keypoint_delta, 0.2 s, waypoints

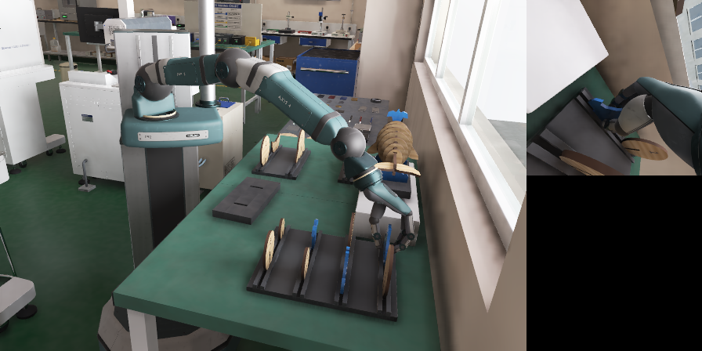R 289 492 775, -9 95 -31, 96 0 -27, 17, tips 15 31 124, 21 62 125, 4 63 125. Base. Camera 541, 1 40 92, 100 -3 0

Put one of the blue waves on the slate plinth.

R500503500496499501505499499t500500500i500500500m500500500 B500500500
